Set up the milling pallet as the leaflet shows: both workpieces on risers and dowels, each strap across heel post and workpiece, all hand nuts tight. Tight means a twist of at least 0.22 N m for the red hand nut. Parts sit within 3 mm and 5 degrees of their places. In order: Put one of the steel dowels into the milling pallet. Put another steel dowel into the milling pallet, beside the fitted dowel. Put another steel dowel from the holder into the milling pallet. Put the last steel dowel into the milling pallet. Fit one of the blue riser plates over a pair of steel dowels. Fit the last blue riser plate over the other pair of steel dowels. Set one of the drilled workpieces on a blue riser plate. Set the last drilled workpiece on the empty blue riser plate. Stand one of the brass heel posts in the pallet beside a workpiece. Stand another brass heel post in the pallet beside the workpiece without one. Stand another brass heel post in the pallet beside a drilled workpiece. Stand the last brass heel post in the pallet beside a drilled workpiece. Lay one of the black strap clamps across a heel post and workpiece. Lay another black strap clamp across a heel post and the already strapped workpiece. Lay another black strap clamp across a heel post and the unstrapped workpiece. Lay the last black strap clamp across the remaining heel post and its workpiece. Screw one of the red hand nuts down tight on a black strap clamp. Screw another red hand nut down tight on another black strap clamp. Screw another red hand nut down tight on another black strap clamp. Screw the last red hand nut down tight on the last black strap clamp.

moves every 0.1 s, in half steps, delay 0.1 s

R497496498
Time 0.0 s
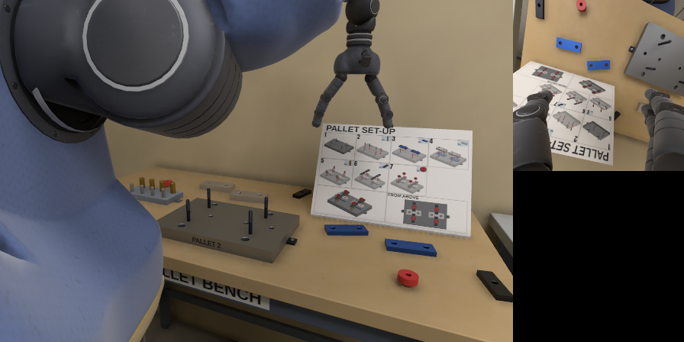C515 R566521458500600500401500512152t500408677i515590678m485590678e586408352

R497498498
hold
Re507500504
hold
Re510494507
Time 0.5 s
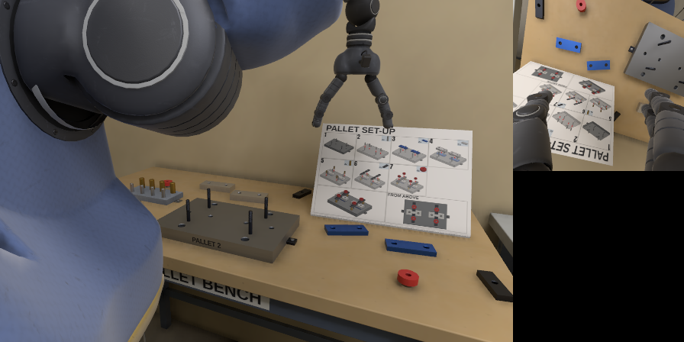C515 R566521458500600500401500512152t500408677i515590678m485590678e587408352

Re512494508
R498496499e512490508
Re512492508
Re513488509
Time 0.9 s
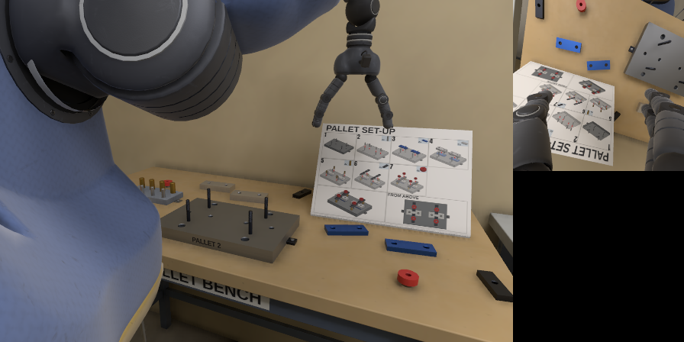C515 R566521458500600500401500512152t500408677i515590678m485590678e588405354

R497498498e515486510
Re515484510
Re515484510
Re515484510
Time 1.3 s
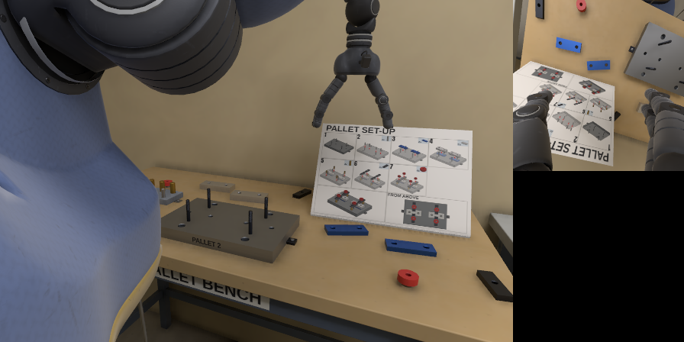C515 R566521458500600500401500512152t500408677i515590678m485590678e590400356

Re514484512
Re514484512
Re514482512
Re514482512
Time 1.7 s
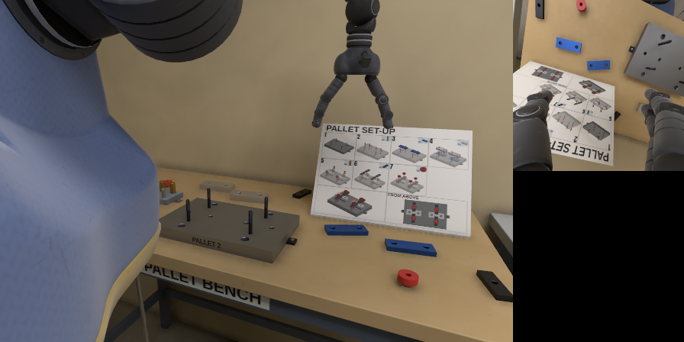C515 R566521458500600500401500512152t500408677i515590678m485590678e592396359

R497496498e514482512
Re513484513
R497496498e513484513
Re513482513
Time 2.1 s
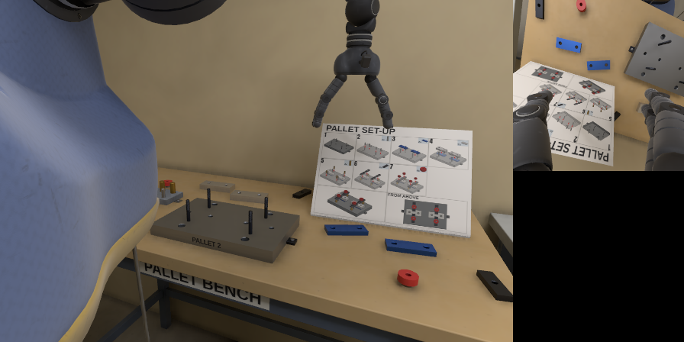C515 R566521458500600500401500512152t500408677i515590678m485590678e594391361

Re512480515
Re512480515
Re512482515
Re510482514
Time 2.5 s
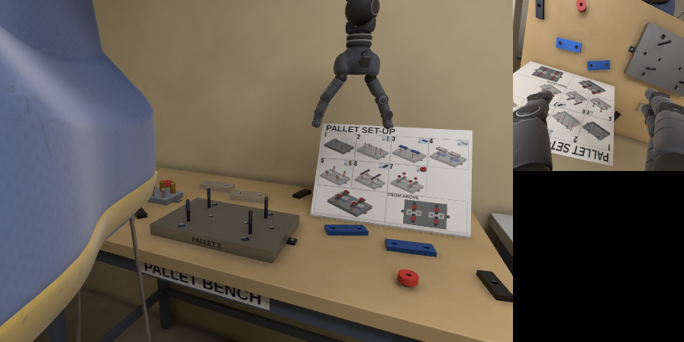C515 R566521458500600500401500512152t500408677i515590678m485590678e596385365

R497496498e510484514
Re509484511
Re509488511
Re509490508
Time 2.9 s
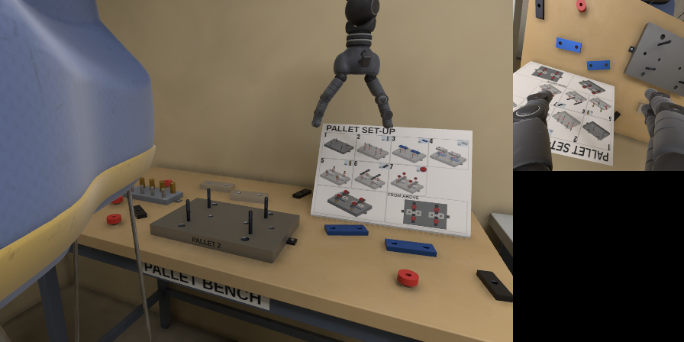C515 R566521458500600500401500512152t500408677i515590678m485590678e597381368

R497494498e507492507
Re506496506
hold
Re503500502
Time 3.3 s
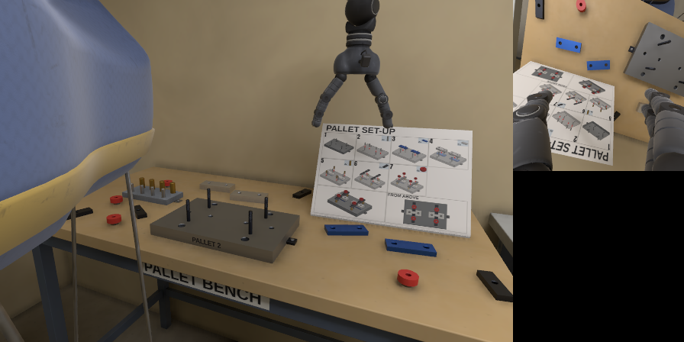C515 R566521458500600500401500512152t500408677i515590678m485590678e598379369

hold
hold
hold
hold
B500502500
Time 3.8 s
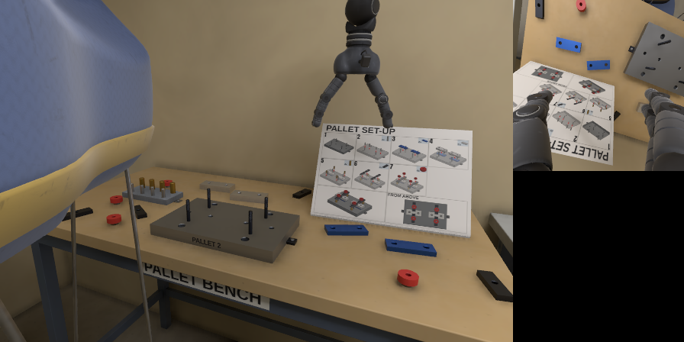C515 R566521458500600500401500512152t500408677i515590678m485590678e598378369

B497510500
B494523500
B491536499
B488547498
